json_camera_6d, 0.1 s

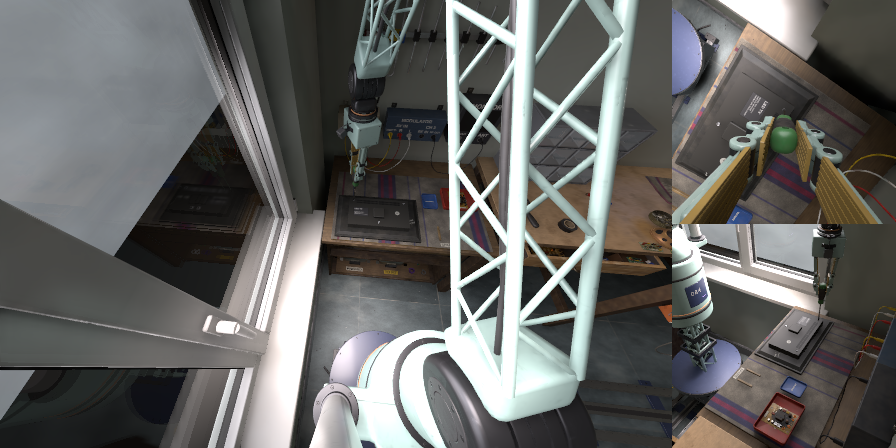R 82 -208 895, 0 54 84, -34 -79 51, 31. Camera 882, 0 -54 -84
{"arm": {"position": [0.082, -0.208, 0.895], "rotation": [-0.940, 0.288, -0.184, -0.342, -0.791, 0.508], "gripper": 0.031}}

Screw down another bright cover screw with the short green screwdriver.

{"arm": {"position": [0.083, -0.206, 0.896], "rotation": [-1.000, -0.014, 0.011, 0.018, -0.841, 0.540], "gripper": 0.000}}
